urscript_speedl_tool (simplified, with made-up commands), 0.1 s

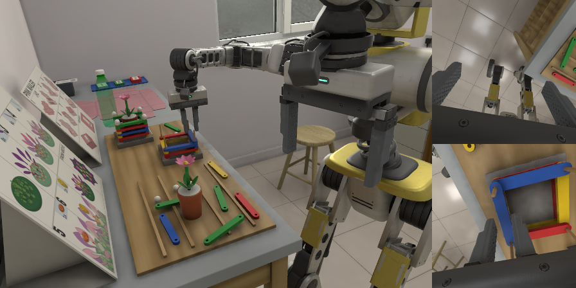R -105 375 905, 0 100 0, -96 0 -27, 21. L 128 202 358, 0 100 0, -62 0 78, 110. Base. Camera 1355, -3 43 90, 100 7 0

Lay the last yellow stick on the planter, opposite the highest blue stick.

right: speedl(in_tool([0.190, -0.046, -0.138, -0.02, 0.00, 0.50]), a=5)
right: rq_move(205)
left: speedl(in_tool([0.000, 0.000, 0.000, 0.00, 0.00, 0.00]), a=5)
left: rq_move(0)
set_base([0.000, 0.000, 0.00])
